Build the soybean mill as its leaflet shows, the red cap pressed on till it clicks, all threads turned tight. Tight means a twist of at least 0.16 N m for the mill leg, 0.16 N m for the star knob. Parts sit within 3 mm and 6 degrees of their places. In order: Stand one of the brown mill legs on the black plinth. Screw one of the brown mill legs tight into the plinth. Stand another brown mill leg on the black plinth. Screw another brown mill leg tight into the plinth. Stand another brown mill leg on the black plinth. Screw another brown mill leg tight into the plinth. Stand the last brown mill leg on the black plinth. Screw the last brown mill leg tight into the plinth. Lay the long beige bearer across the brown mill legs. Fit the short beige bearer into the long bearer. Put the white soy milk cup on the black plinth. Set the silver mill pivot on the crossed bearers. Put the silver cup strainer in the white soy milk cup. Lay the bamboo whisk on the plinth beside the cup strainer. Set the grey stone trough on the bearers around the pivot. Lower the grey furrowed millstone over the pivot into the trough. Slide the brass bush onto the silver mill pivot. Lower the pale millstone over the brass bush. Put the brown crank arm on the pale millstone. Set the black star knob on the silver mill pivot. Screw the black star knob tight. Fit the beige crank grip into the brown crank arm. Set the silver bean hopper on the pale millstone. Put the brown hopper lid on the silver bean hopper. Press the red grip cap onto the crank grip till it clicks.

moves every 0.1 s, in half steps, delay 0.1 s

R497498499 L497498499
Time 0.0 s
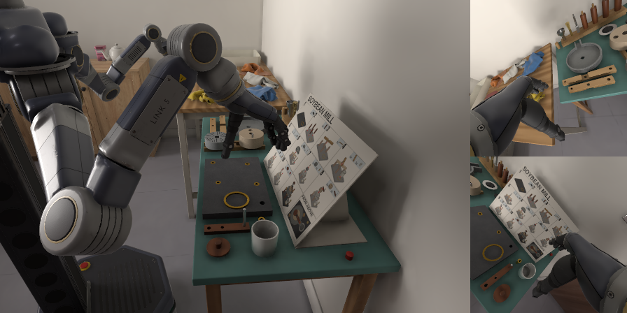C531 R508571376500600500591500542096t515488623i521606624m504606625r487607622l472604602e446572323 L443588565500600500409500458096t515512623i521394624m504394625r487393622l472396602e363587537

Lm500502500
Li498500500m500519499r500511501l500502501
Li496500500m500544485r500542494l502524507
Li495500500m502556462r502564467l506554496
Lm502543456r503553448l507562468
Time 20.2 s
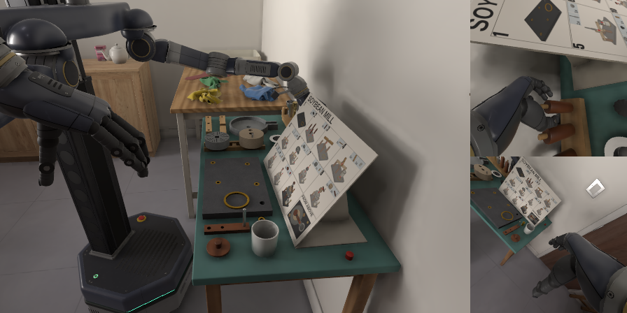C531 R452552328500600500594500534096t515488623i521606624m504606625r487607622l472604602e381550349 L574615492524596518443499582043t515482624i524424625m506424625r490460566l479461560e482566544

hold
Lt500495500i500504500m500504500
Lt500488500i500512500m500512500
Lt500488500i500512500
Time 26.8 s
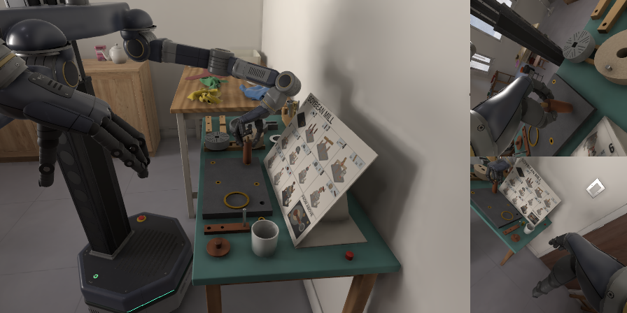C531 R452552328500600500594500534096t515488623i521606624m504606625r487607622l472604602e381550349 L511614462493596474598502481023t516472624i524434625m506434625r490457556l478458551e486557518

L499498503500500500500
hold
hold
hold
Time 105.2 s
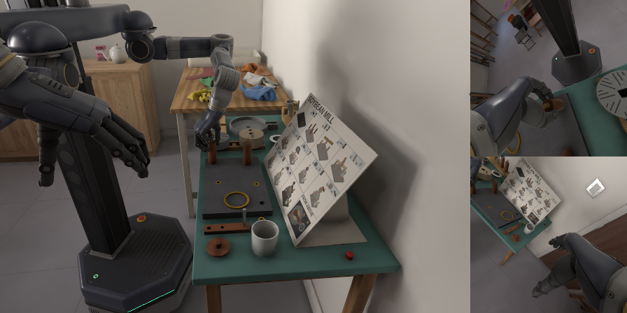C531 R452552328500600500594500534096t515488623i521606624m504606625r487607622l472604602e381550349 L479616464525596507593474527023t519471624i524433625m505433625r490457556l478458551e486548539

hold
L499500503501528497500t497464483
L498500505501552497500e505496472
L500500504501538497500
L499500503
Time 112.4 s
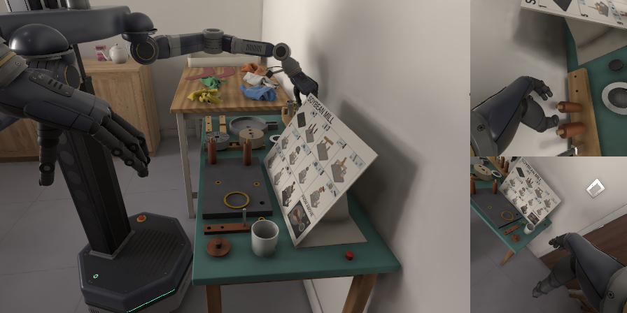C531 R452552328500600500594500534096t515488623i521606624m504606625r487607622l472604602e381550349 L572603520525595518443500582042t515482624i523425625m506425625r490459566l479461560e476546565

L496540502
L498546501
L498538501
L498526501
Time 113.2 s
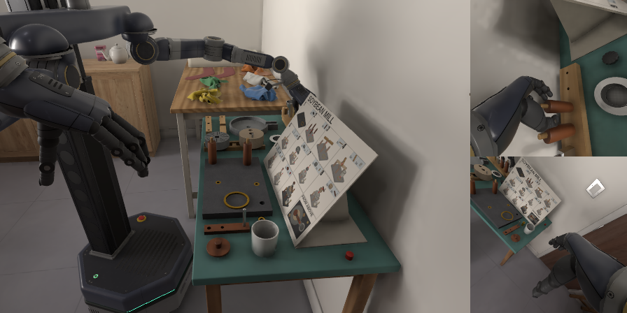C531 R452552328500600500594500534096t515488623i521606624m504606625r487607622l472604602e381550349 L572615520525595518443500582042t515482624i523425625m506425625r490459566l479461560e476553564

hold
Lt500493500i500507500m500508500
Lt500489500i500511500m500512500
Lt500489500i500511500m500512500
Lt500499500i500499500m500501499
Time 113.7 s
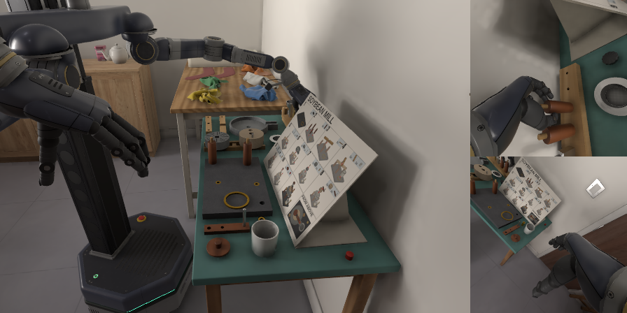C531 R452552328500600500594500534096t515488623i521606624m504606625r487607622l472604602e381550349 L572615520525595518443500582027t515475624i523432625m506433625r490459566l479461560e476553564

Lt500495499i500500499m500501499r500500498l500499499
Lt501488497i499503499m500504498r500500497l501500497
Lt501485496i499507498m500507497
Li499506499m500508497r500500497l501499497
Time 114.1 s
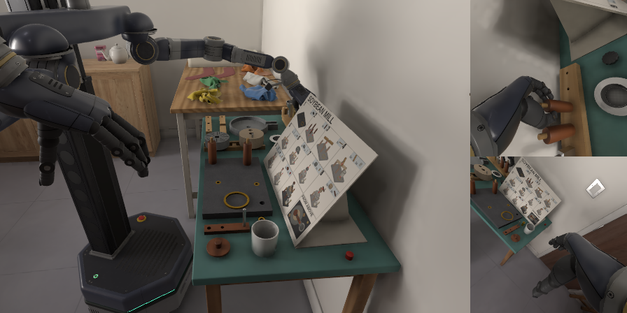C531 R452552328500600500594500534096t515488623i521606624m504606625r487607622l472604602e381550349 L572615520525595518443500582024t515472624i523433625m506433625r490459564l479461558e476553564

Lt501486497i499508499m500510497r500500497l501499497
Lt501486496m500509497e498522496
Lr500500497l500500498e495534498
Ll500500498e496538495
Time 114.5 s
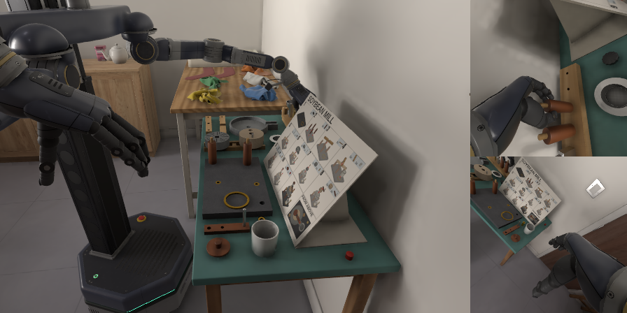C531 R452552328500600500594500534096t515488623i521606624m504606625r487607622l472604602e381550349 L572615520525595518443500582023t516472624i523434625m506434625r490459561l479460555e476555564

Le496542491
Lr500499497l500499498e496544486
Le497542484
L499498503e499534483
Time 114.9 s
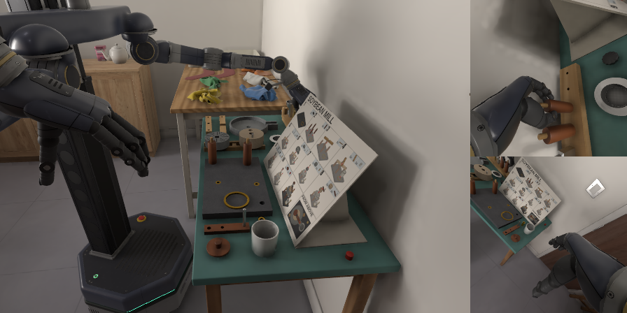C531 R452552328500600500594500534096t515488623i521606624m504606625r487607622l472604602e381550349 L572615520525595517443500582023t516472624i523434625m506434625r490459558l479460552e475564563

L499482503e500512491
L498458501t500486496r499499499l500499499
L497430499
L495410498500498500500
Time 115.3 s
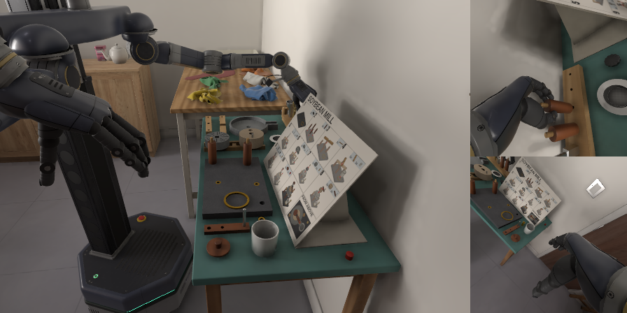C531 R452552328500600500594500534096t515488623i521606624m504606625r487607622l472604602e381550349 L572609520525595518443500582023t516472624i523434625m506434625r490458557l478459551e475567562

L493394494
L492386491500496500500e514438498
L488382481500494500500e510432498
L482386473500490500500e508434494
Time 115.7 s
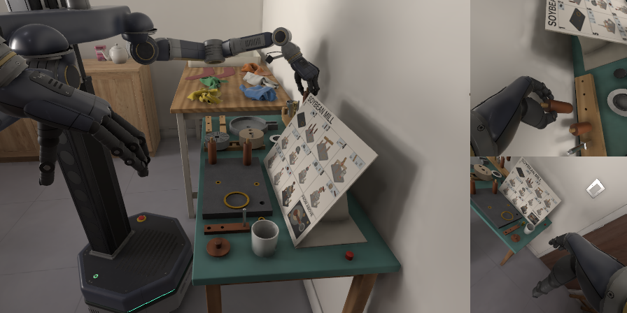C531 R452552328500600500594500534096t515488623i521606624m504606625r487607622l472604602e381550349 L571585518525595518441500581023t515472624i523434625m506434625r490458556l478458551e477556563

L473392457500486500500
L464402444500482500500
L453426427500476500500
L444454413500470500500e509454472
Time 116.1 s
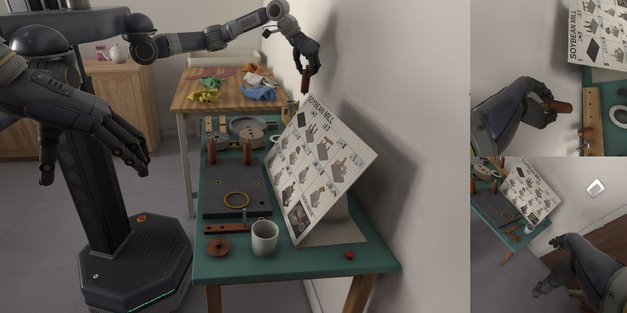C531 R452552328500600500594500534096t515488623i521606624m504606625r487607622l472604602e381550349 L564563508523595521432500573023t515472624i523434625m506434625r490458556l478458551e478543561

L440480404500468500500e514458461
L440500402500466500500
L437512401500466500500
L437512401500466500500
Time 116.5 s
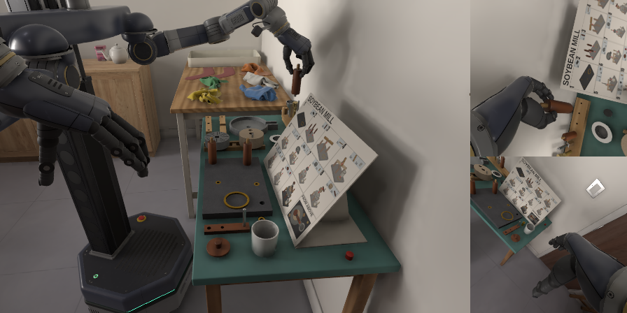C531 R452552328500600500594500534096t515488623i521606624m504606625r487607622l472604602e381550349 L551560486517595526416500554023t515472624i523434625m506434625r490458556l478458551e481534553

L437512401498466501500e520478411
L437512401498466501500e515478400
L437512401500466500500e510488389
L439516400500466500500e501490382
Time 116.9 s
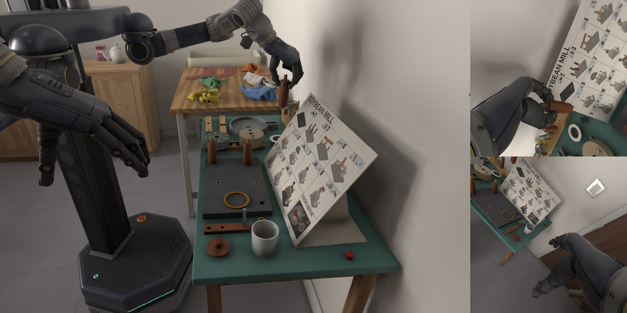C531 R452552328500600500594500534096t515488623i521606624m504606625r487607622l472604602e381550349 L539563466510595529406500534023t515472624i523434625m506434625r490458556l478458551e485530535

L440528404500468500500e492494381
L444542411500470500500i500507497m499507497r500499499e485508386
L448562422500474500500
L456582434500478500500
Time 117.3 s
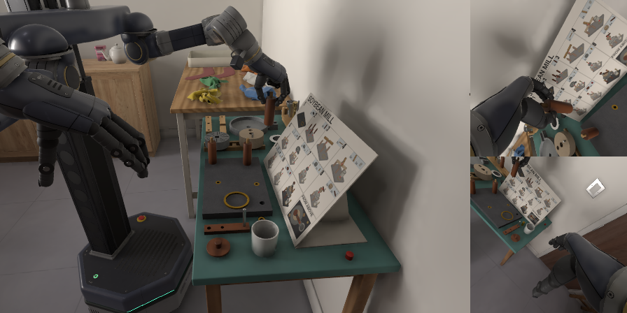C531 R452553328500600500594500534096t515488623i521606624m504606625r487607622l472604602e381550349 L526569445503595531400500510023t515472624i523434625m506434625r490458556l478458551e484529509

L468598451500482500500
L477606467499488498500e487556451
L485600480497492499500e491548469
L489586490
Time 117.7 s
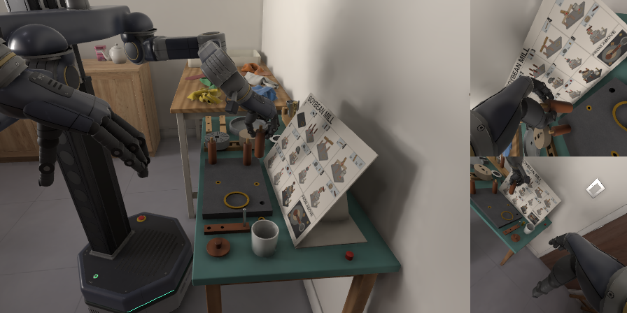C531 R452552328500600500594500534096t515488623i521606624m504606625r487607622l472604602e381550349 L518593432499595531400500495023t515472624i524434624m506434625r490457556l478458551e481540494

L494570496
L496554500500500500500
L498536501
L498522501
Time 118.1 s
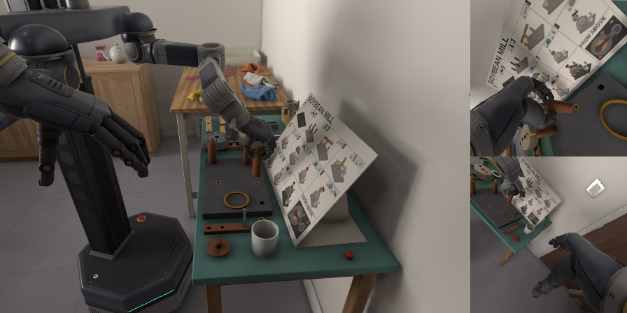C531 R452552328500600500594500534096t515488623i521606624m504606625r487607622l472604602e381550349 L517608431498595531400500494023t515472624i524434624m506434625r490457556l478458551e480549491

L499512503
L497506503
hold
L499498503
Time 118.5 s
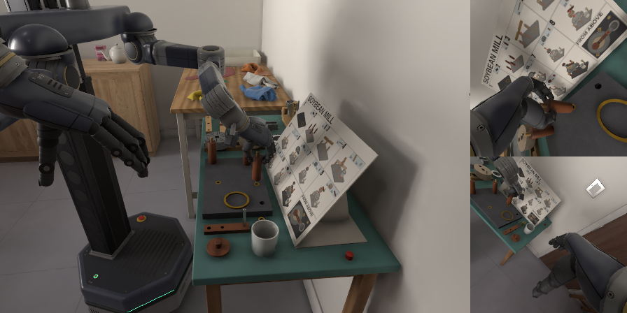C531 R452552328500600500594500534096t515488623i521606624m504606625r487607622l472604602e381550349 L517610431498595531400500494023t515472624i524434624m506434625r490457556l478458551e479551491

hold
L499498503
hold
L499498503500498500500
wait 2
L497504503495500498500
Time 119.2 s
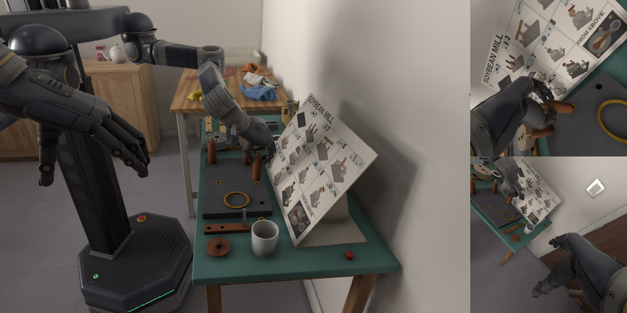C531 R452552328500600500594500534096t515488623i521606624m504606625r487607622l472604602e381550349 L517610431498595531400500493023t515472624i524434624m506434625r490457556l478458551e479551491

L495508504
L498508505496500500500m500506498
L499506503497500499500
L499506503
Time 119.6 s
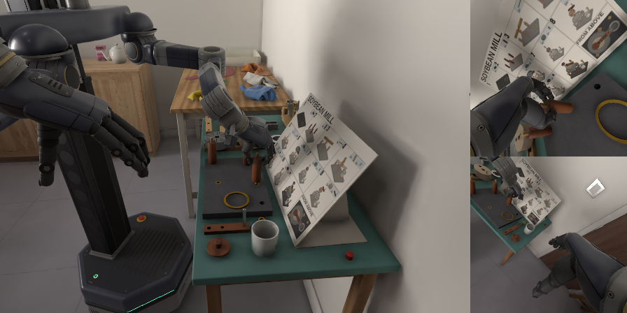C531 R452552328500600500594500534096t515488623i521606624m504606625r487607622l472604602e381550349 L516612431498596528400500493023t515472624i524434624m506434625r490457556l478458551e480552493

L496506502
hold
hold
hold
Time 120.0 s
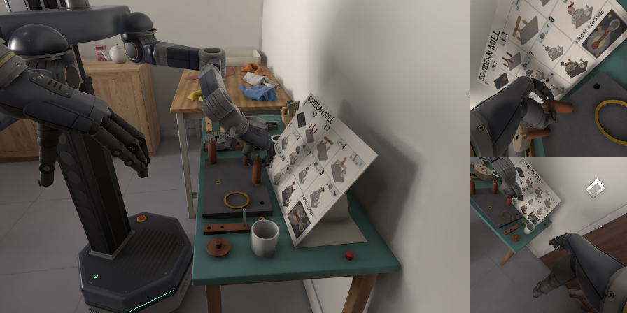C531 R452552328500600500594500534096t515488623i521606624m504606625r487607622l472604602e381550349 L517613431499596528400501493023t515472624i524434624m506434625r490457556l478458551e480553493

L496500502500520500500e508490514
L496500502500544500500
L495498504500570500500
L495498504498590501500e529494592
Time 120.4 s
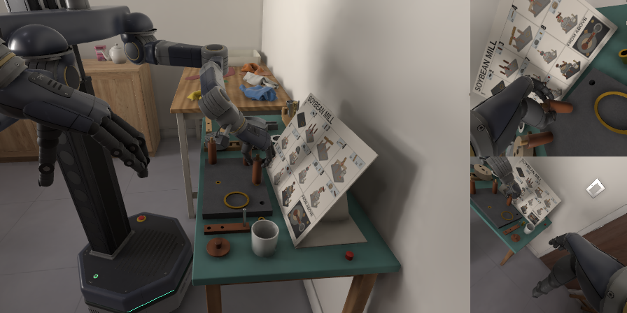C531 R452552328500600500594500534096t515488623i521606624m504606625r487607622l472604602e381550349 L516613431505596528401501516023t514472624i524434624m505434625r490457556l478458551e482551497

L495500504498598501500
L494500507500598500500t502486496i498507498e516494600
L496498506500592500500e507498586
L496500506499586503500e503492566
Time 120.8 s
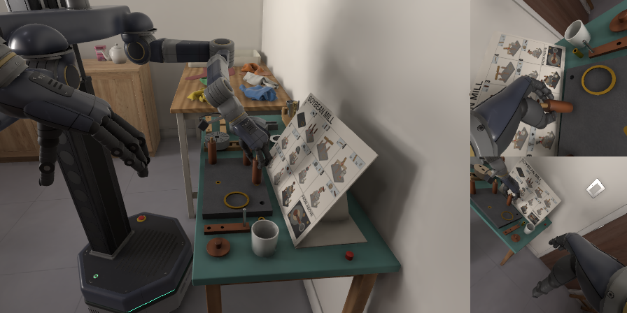C531 R452552328500600500594500534096t515488623i521606624m504606625r487607622l472604602e381550349 L516614431523596518438500578023t515472624i524434624m505434625r490457556l478458551e487550519

L496500506499578503500
L498500505498568501500
L498500505498562501500e497524523
L498500505500562500500
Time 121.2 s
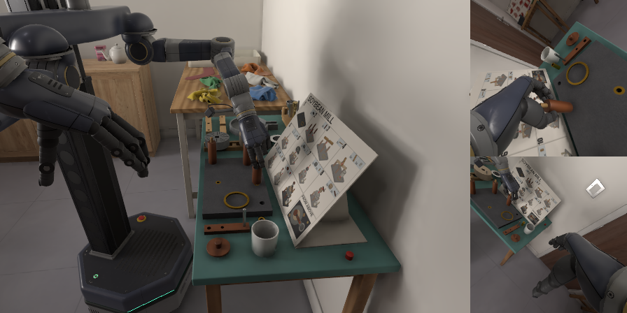C531 R452552328500600500594500534096t515488623i521606624m504606625r487607622l472604602e381550349 L516614431528596503489500599023t515472624i523434624m505434625r490457556l478458551e487550531

L500500504500564500500
L500498504498566501500
L502498504500568500500e491558469
L502500505500580500500
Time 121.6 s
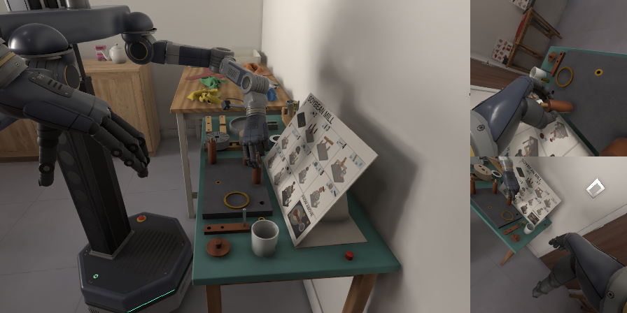C531 R452552328500600500594500534096t515488623i521606624m504606625r487607622l472604602e381550349 L517614432526596489537501593023t516472624i523434624m505434625r490457556l478458551e486559532

L502500505500588500500
L502500504499576498500
L502500504499558498500
L502500504502548499500
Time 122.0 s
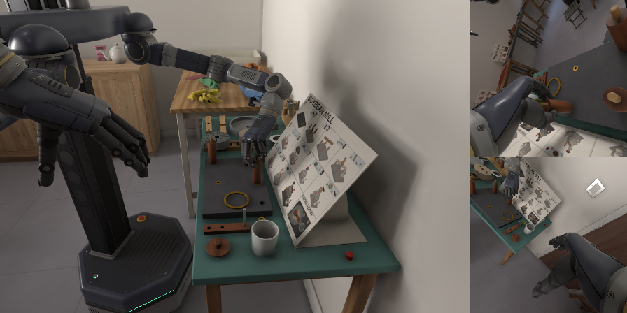C531 R452552328500600500594500534096t515488623i521606624m504606625r487607622l472604602e381550349 L517614432516596476581501558023t516472624i523434624m505434625r490457556l478458551e485564518

L501500502502546499500t499486496i499508498
L499500503502534499500
L497498503502516499500
hold
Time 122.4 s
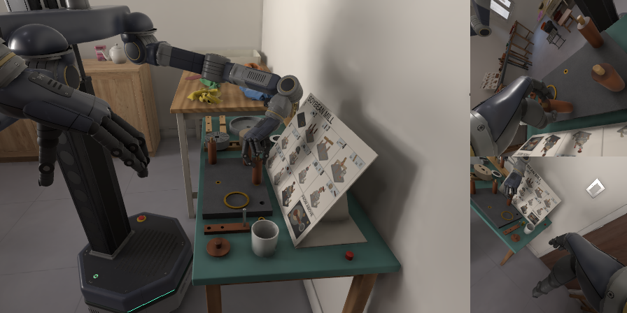C531 R452552328500600500594500534096t515488623i521606624m504606625r487607622l472604602e381550349 L517614432508596473594502533023t516472624i523434624m505434625r490457556l478458551e482559501

hold
Lm501506499
L496500502501498497500t500494498i500504499m500503499
L496500502501494497500t500501500i500499500m499500500
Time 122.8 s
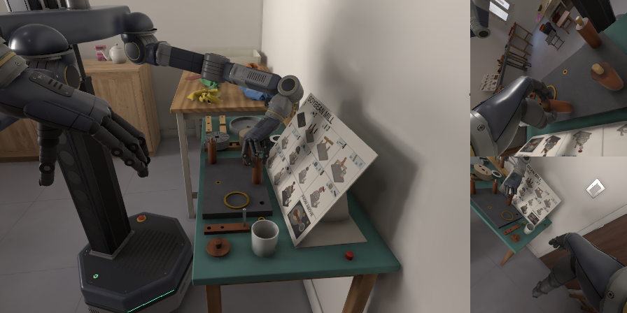C531 R452552328500600500594500534096t515488623i521606624m504606625r487607622l472604602e381550349 L517614432508596473595501532023t516472624i523434624m506434625r490457556l478458551e482558499

L496500502502476499500t500501500i500498500m499498500
L496500502504456498500t500501500i500497500m500497500e519516573
L496498502506438499500
L494498501508422499500
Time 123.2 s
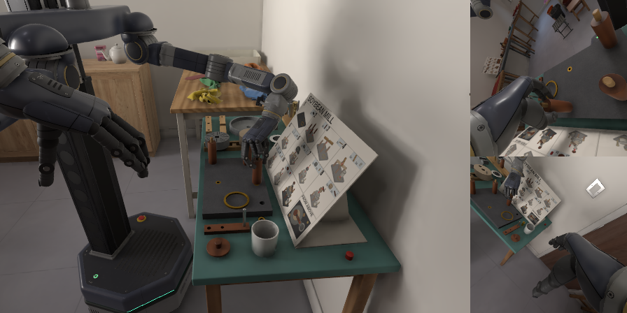C531 R452552328500600500594500534096t515488623i521606624m504606625r487607622l472604602e381550349 L517614431515597479584498554028t515474624i524431624m505432625r490457556l478458551e485561510

L496498500508414499500i500501500
L497496497507414501500e505486552
L497496497506414504500t500501500m500499500r500501502l500501501
L499498498507414506500i500500501
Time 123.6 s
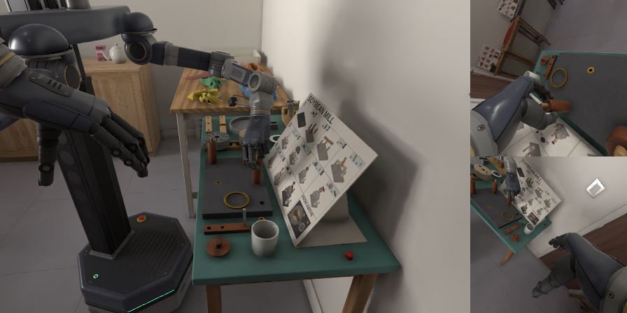C531 R452552328500600500594500534096t515488623i521606624m504606625r487607622l472604602e381550349 L517614431523597496543494590028t515475624i524432624m505431625r490457556l478458551e486561525

L499498498505416507500i500499500m500499500e507456495
L499498498505416507500r500500502l500500501
L499498498505414507500l500500502e500498474
L502498499503410507500t500501500i500499500r500502503l500500503e498520460
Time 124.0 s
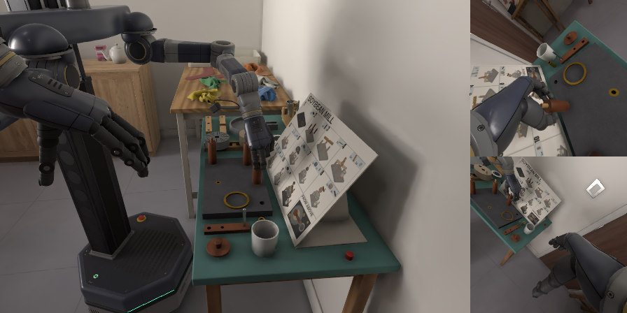C531 R452552328500600500594500534096t515488623i521606624m504606625r487607622l472604602e381550349 L516614431513598515473489596030t515475624i524431625m505430625r490458558l478459552e487552526

L503500501502402510500i500499501m501499500r500502503l500500503
L503498501500398511500t500501501r500502504l501502505
L503498503499396512500t500501501r500501503e492494438
L503498503496394511500r500500502
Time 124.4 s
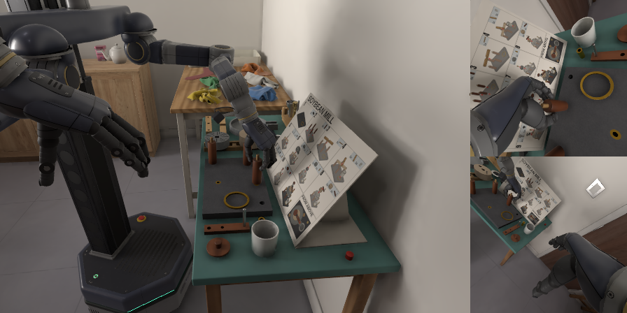C531 R452552328500600500594500534096t515488623i521606624m504606625r487607622l472604602e381550349 L516614431492598518417484553032t515476624i524430625m506430625r490460562l478460557e487554516

L502498505495394509500r500500502l501500502e486498438
L499500507493396510500
L499498507492396506500i500499500r500500502e483504446
L497500508491396504500r500499501e484496448
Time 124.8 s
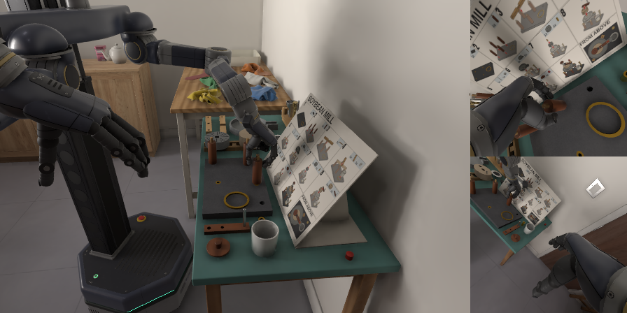C531 R452552328500600500594500534096t515488623i521606624m504606625r487607622l472604602e381550349 L517614431477597500405478478032t515477625i524430625m506429625r490460565l479461559e484554504

L496500506490396502500
L496498506490410502500
L495500504494450501500
L497500503498484501500
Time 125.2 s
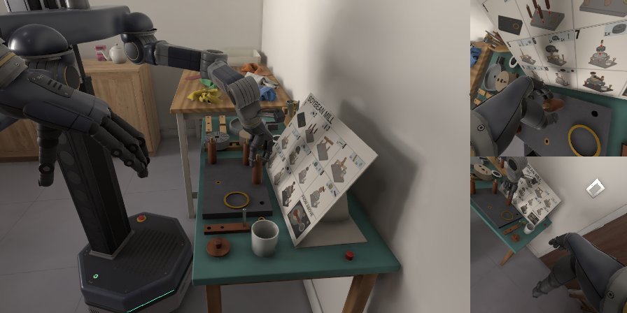C531 R452552328500600500594500534096t515488623i521606624m504606625r487607622l472604602e381550349 L517614431482596480438473426033t515477625i524429626m506429625r490460566l479461560e481555495

L499500503500498500500
L499498503
L499498503500502500500t500494500i500506500m500506500
L499498503500504500500i500511500m500511500
